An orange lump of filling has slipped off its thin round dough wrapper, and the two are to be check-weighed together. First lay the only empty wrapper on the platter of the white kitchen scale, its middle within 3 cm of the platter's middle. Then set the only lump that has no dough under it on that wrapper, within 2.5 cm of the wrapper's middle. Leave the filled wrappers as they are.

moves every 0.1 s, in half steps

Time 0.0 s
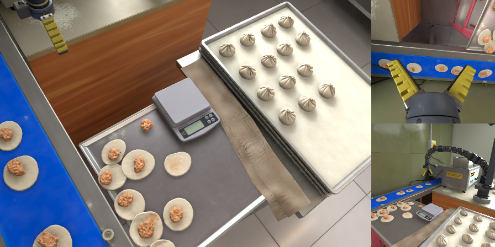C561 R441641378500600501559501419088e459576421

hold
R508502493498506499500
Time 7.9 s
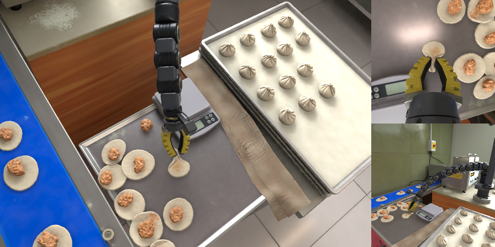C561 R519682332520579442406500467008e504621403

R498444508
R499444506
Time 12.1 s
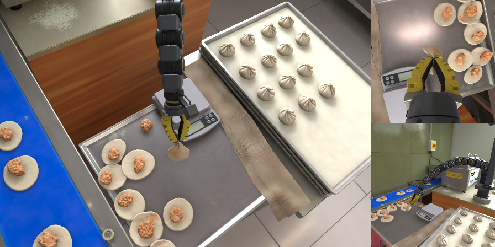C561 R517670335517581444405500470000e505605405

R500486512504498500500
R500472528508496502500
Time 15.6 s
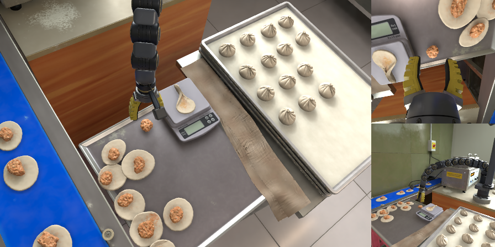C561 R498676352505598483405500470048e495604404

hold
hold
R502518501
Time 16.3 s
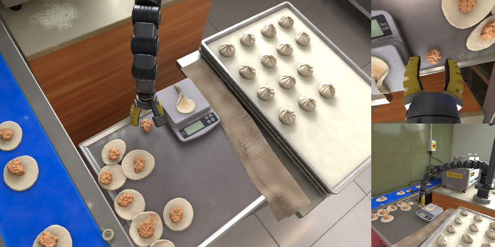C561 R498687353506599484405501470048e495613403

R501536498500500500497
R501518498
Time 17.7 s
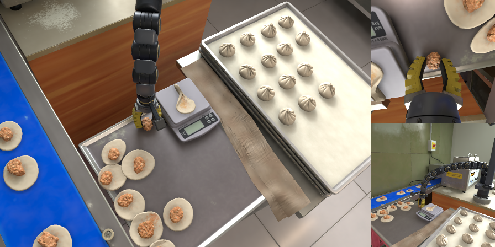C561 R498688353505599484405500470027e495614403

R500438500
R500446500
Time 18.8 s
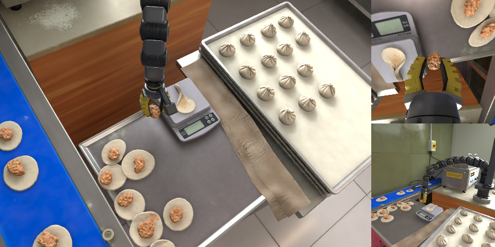C561 R505676356506599484406500466027e499600406

R576498549500488500500
R575498546500486500500
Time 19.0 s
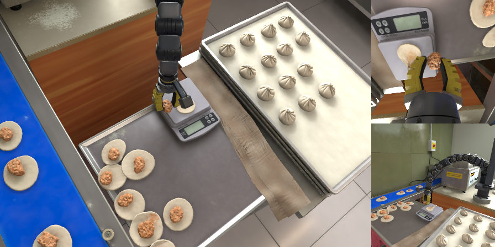C561 R513676362507598484407500462027e505596409

R558506539500490500500
R541510524500494500500
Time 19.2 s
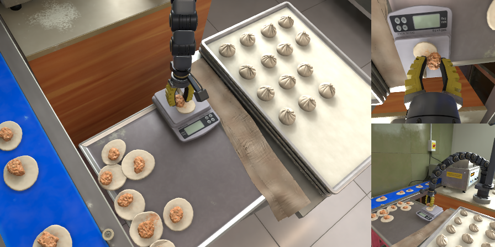C561 R520676366507598484409500458027e510595411

R524520514
R510522503500498500500
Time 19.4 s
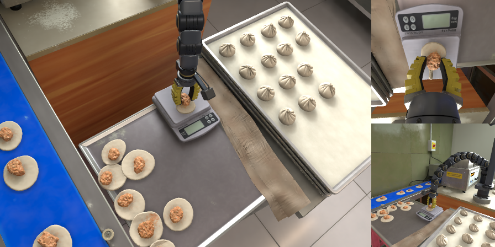C561 R523678368507599485410500457027e512596411

R502514501
R498506499498500499508
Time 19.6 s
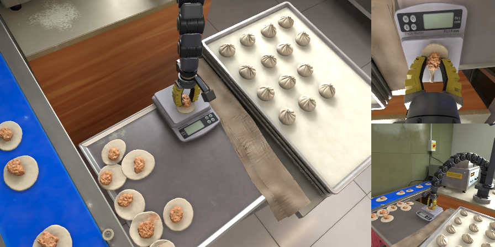C561 R523680368507599485410500456027e512597411

hold
R501502498500500500500
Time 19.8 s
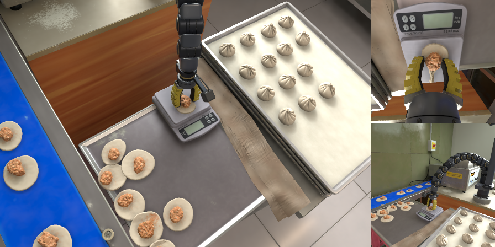C561 R523681368508598484410500457036e512597411

R501500498
R498500499500500500510
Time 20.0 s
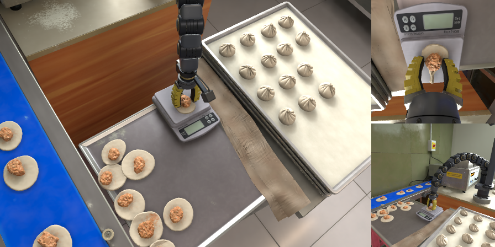C561 R523681368508598485410500457036e512597411

hold
R500502500
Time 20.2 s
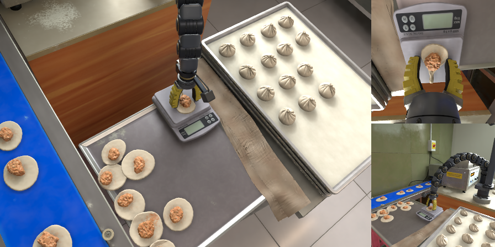C561 R523681368508598485410500457048e512597411

hold
hold
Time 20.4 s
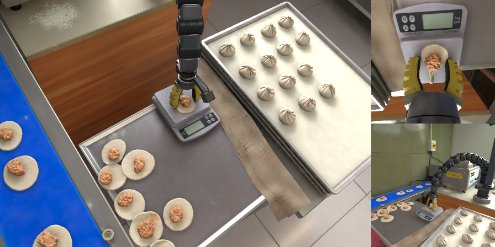C561 R523681368508598484410500457048e512598411

hold
R500486500
R500470500500500500508
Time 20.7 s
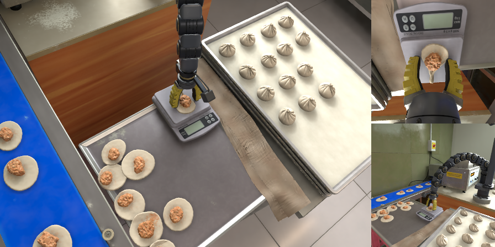C561 R523680368508598485410500457048e512597411

R499454502
R497440505500500500519
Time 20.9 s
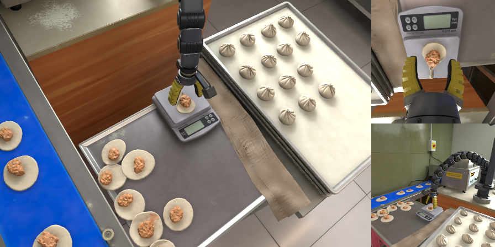C561 R523675368508598484410500457058e512593412

R497436510
R497438510503500499508
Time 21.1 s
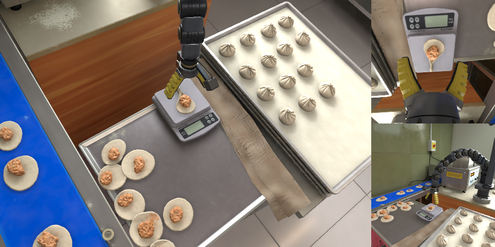C561 R522668369508598484410500457074e512587414

R497450510
R496468507500500500500
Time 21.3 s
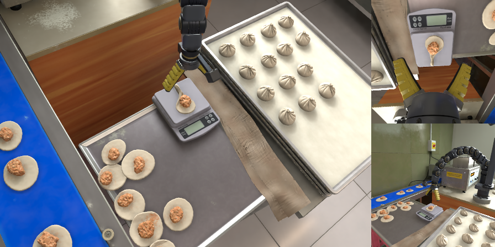C561 R522662370508599485410501457081e511582416

R498484503
hold
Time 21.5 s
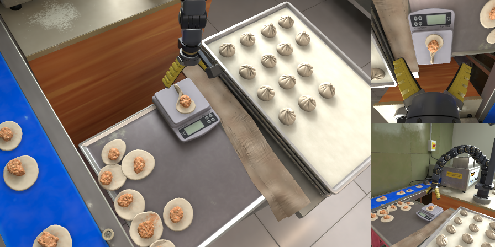C561 R522660370508598484410500457081e511581417

hold
hold
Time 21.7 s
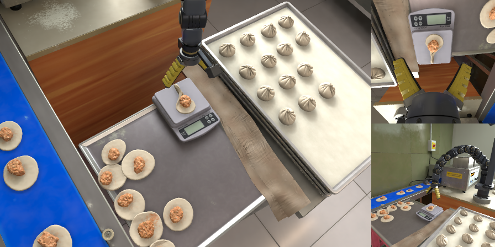C561 R522660370508598485410500457081e511581416

hold
hold
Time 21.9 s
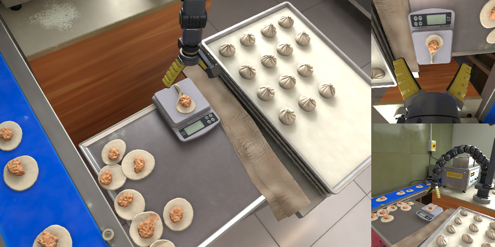C561 R522660370508598485410500457081e511581416

hold
hold
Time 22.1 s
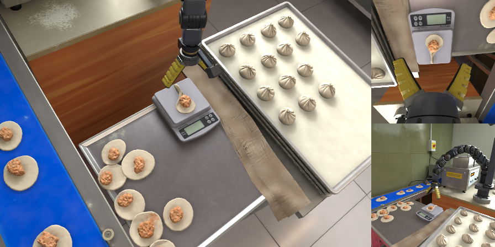C561 R522660370508598485410500457081e511581416

hold
hold
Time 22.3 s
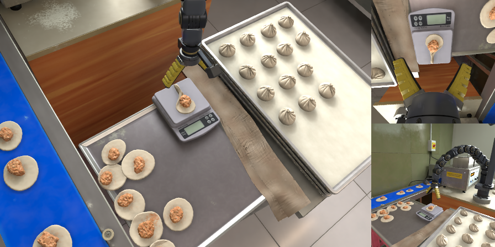C561 R522660370508598485410500457081e511581416

done
